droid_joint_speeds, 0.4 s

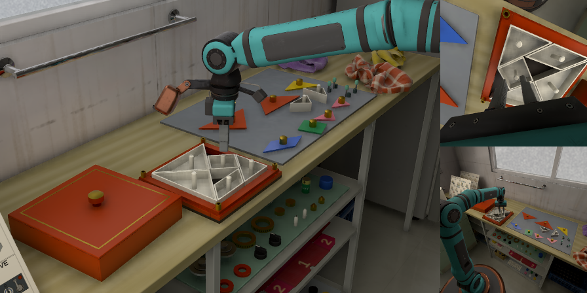R joints -9 2 105 0 73 -22, 662 95 887, 0 0 -100, -51 86 0, 28. Base. Camera -25 1103 1507, 51 -73 -46, -82 -57 1

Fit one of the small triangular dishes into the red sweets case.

[0.33, -0.02, -0.01, 0.00, 0.03, -0.33, 0.75, 0.000, 0.000, 0.000]
